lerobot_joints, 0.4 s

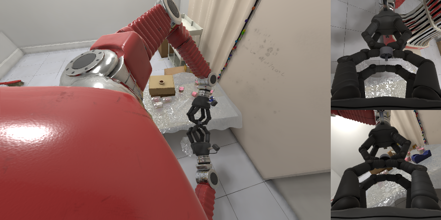R joints 34 -6 -52 75 121 -31 1, 438 300 174, 20 97 16, 85 -9 -51, 0, tips 18 -9 130, 18 7 130, -18 6 129, -18 -6 129. L joints -48 117 32 96 152 -62 -6, 439 308 173, -39 -66 -64, -90 11 43, 22, tips 18 19 130, 18 -18 131, -18 -6 126, -18 6 127. Torso joints 46. Camera 209 71 692, 15 57 -81, 97 -25 0
{"right_j1.pos": 34.3, "right_j2.pos": -6.1, "right_j3.pos": -51.7, "right_j4.pos": 75.4, "right_j5.pos": 120.7, "right_j6.pos": -30.8, "right_j7.pos": 0.8, "right_grip.pos": 0, "right_thumb_x.pos": 18.4, "right_thumb_y.pos": -8.8, "right_thumb_z.pos": 130.4, "right_index_x.pos": 18.4, "right_index_y.pos": 7.3, "right_index_z.pos": 130.2, "right_middle_x.pos": -18.4, "right_middle_y.pos": 5.9, "right_middle_z.pos": 129.4, "right_ring_x.pos": -18.4, "right_ring_y.pos": -5.8, "right_ring_z.pos": 129.4, "left_j1.pos": -48.4, "left_j2.pos": 117.3, "left_j3.pos": 32.0, "left_j4.pos": 96.3, "left_j5.pos": 151.9, "left_j6.pos": -62.0, "left_j7.pos": -6.3, "left_grip.pos": 17, "left_thumb_x.pos": 18.4, "left_thumb_y.pos": 19.3, "left_thumb_z.pos": 130.1, "left_index_x.pos": 18.4, "left_index_y.pos": -18.3, "left_index_z.pos": 131.0, "left_middle_x.pos": -18.4, "left_middle_y.pos": -6.2, "left_middle_z.pos": 126.4, "left_ring_x.pos": -18.4, "left_ring_y.pos": 5.9, "left_ring_z.pos": 127.0, "t1.pos": 45.9}

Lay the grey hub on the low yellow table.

{"right_j1.pos": 34.4, "right_j2.pos": -6.2, "right_j3.pos": -51.7, "right_j4.pos": 75.3, "right_j5.pos": 120.7, "right_j6.pos": -30.8, "right_j7.pos": 0.9, "right_grip.pos": 6, "right_thumb_x.pos": 18.4, "right_thumb_y.pos": -13.6, "right_thumb_z.pos": 130.8, "right_index_x.pos": 18.4, "right_index_y.pos": 12.4, "right_index_z.pos": 130.4, "right_middle_x.pos": -18.4, "right_middle_y.pos": 10.3, "right_middle_z.pos": 129.6, "right_ring_x.pos": -18.4, "right_ring_y.pos": -10.3, "right_ring_z.pos": 129.6, "left_j1.pos": -48.4, "left_j2.pos": 117.3, "left_j3.pos": 32.0, "left_j4.pos": 96.4, "left_j5.pos": 151.8, "left_j6.pos": -61.9, "left_j7.pos": -6.3, "left_grip.pos": 6, "left_thumb_x.pos": 18.4, "left_thumb_y.pos": 11.2, "left_thumb_z.pos": 126.3, "left_index_x.pos": 18.4, "left_index_y.pos": -3.1, "left_index_z.pos": 124.0, "left_middle_x.pos": -18.4, "left_middle_y.pos": -1.9, "left_middle_z.pos": 124.1, "left_ring_x.pos": -18.4, "left_ring_y.pos": 1.6, "left_ring_z.pos": 124.8, "t1.pos": 45.9}
